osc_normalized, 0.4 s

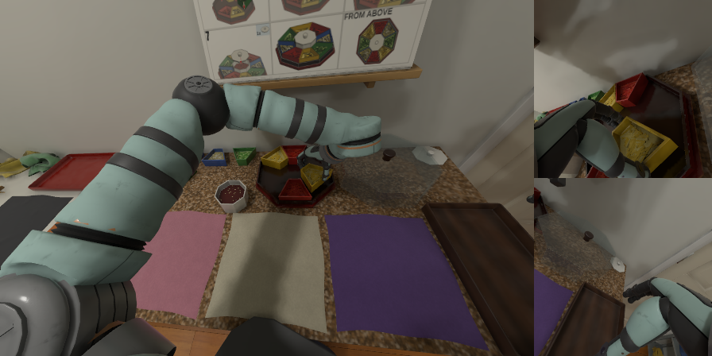R 480 -270 975, 0 0 -100, 100 0 0, 81, tips 13 -10 103, 18 89 104, 3 89 105. L 574 105 867, -1 0 -100, -42 -91 1, 64, tips 12 -2 105, 18 -78 106, 3 -78 105. Base. Head 26 36. Camera 200 37 1263, 57 35 -74, 42 -90 -11

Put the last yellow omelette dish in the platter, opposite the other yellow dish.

[0.000, 0.000, 0.000, 0.000, 0.000, 0.000, -1.00, 0.000, 0.000, 0.000, 0.000, 0.000, 0.000, 0.000, 0.000, 0.000, -0.002, -0.001, -0.062, 0.000, 0.000, 0.000, -0.21, 0.000, 0.000, 0.000, 0.000, 0.000, 0.000, 0.000, 0.000, 0.000, 0.000, 0.000, 0.000, 0.000, 0.000]
